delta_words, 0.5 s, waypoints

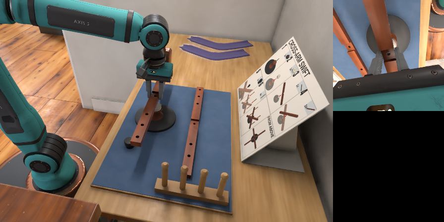R -30 488 670, 0 100 0, -98 0 20, 30. Camera 609, 1 64 77, 100 -2 0

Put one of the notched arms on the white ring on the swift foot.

R down 8 close 10
